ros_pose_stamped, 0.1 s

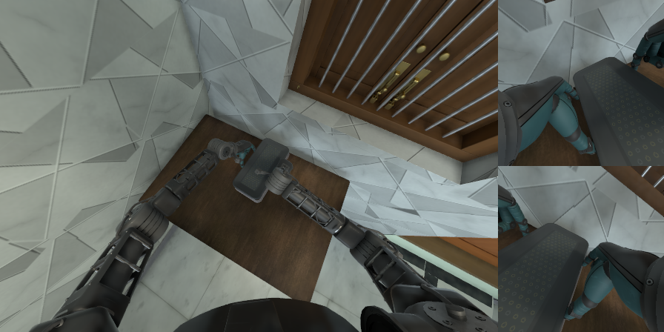R 465 -171 851, 3 4 -100, 77 -63 0, 66, tips 15 -11 123, 16 97 126, 7 43 74, -10 40 66. L 564 -42 832, -20 -23 -95, -79 62 2, 67, tips 12 10 122, 15 -100 125, 7 -44 74, -10 -41 66. Base. Head -6 69. Camera 216 -6 1605, 36 -4 -93, -10 -99 0
right_pose: {position: {x: 0.4650, y: -0.1708, z: 0.8515}, orientation: {x: -0.903, y: -0.428, z: -0.024, w: 0.011}}
right_gripper: {position: 0.0660}
right_thumb: {thumb_x: 0.0151, thumb_y: -0.0107, thumb_z: 0.1227}
right_index: {index_x: 0.0159, index_y: 0.0973, index_z: 0.1257}
right_middle: {middle_x: 0.0065, middle_y: 0.0433, middle_z: 0.0744}
right_ring: {ring_x: -0.0098, ring_y: 0.0401, ring_z: 0.0658}
left_pose: {position: {x: 0.5643, y: -0.0415, z: 0.8317}, orientation: {x: 0.433, y: -0.888, z: 0.061, w: 0.144}}
left_gripper: {position: 0.0665}
left_thumb: {thumb_x: 0.0118, thumb_y: 0.0100, thumb_z: 0.1222}
left_index: {index_x: 0.0151, index_y: -0.0996, index_z: 0.1251}
left_middle: {middle_x: 0.0065, middle_y: -0.0436, middle_z: 0.0738}
left_ring: {ring_x: -0.0099, ring_y: -0.0405, ring_z: 0.0659}
base: {forward: 0.0000, left: 0.0000, turn_left: 0.000}
head: {pan: -0.101, tilt: 1.198}

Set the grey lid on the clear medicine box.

right_pose: {position: {x: 0.4616, y: -0.1611, z: 0.8514}, orientation: {x: -0.903, y: -0.428, z: -0.030, w: 0.015}}
right_gripper: {position: 0.0630}
right_thumb: {thumb_x: 0.0267, thumb_y: -0.0089, thumb_z: 0.1228}
right_index: {index_x: 0.0205, index_y: 0.0955, index_z: 0.1266}
right_middle: {middle_x: 0.0065, middle_y: 0.0433, middle_z: 0.0740}
right_ring: {ring_x: -0.0098, ring_y: 0.0401, ring_z: 0.0654}
left_pose: {position: {x: 0.5514, y: -0.0443, z: 0.8328}, orientation: {x: 0.426, y: -0.890, z: 0.064, w: 0.148}}
left_gripper: {position: 0.0518}
left_thumb: {thumb_x: 0.0189, thumb_y: 0.0086, thumb_z: 0.1230}
left_index: {index_x: 0.0207, index_y: -0.0914, index_z: 0.1272}
left_middle: {middle_x: 0.0065, middle_y: -0.0436, middle_z: 0.0732}
left_ring: {ring_x: -0.0099, ring_y: -0.0406, ring_z: 0.0655}
head: {pan: -0.102, tilt: 1.197}
